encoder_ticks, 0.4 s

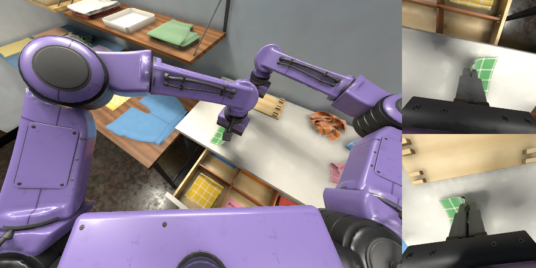R joints 104 45 77 87 -47 -106 -71, 563 -239 191, 0 0 -100, -57 -82 0, 8. L joints 124 -6 66 90 -30 -79 67, 389 -119 192, 0 -1 -100, 57 82 -1, 2. Torso joints 690. Base. Camera 118 -3 649, 53 -2 -85, -3 -100 0
3231,2564,2920,3037,1517,846,1236,8,3462,1980,2795,3069,1710,1152,2815,2,690,0,0,2048

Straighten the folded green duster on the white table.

3264,2431,2932,2894,1596,783,1256,7,3498,2077,2799,3080,1758,1074,2770,3,690,0,0,2048
